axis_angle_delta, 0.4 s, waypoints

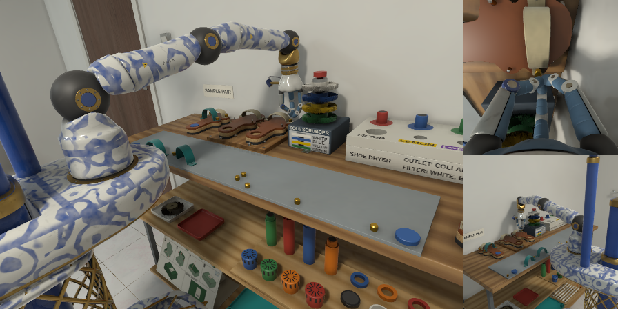R 717 -125 79, 5 -1 -100, 87 -48 5, 0, tips 0 -1 142, 5 6 146, -5 6 146. Base. Camera -159 -640 370, 66 64 -40, 66 -74 -10

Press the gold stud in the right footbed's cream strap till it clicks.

position: -0.2 -0.2 -0.1; rotation: 0.37 0.93 0.01 0.7; gripper: 2.3; thumb: 0.0 -2.0 0.4; index: 1.3 0.5 0.1; middle: -1.3 0.5 0.1
base: 0.0 0.0 0.0
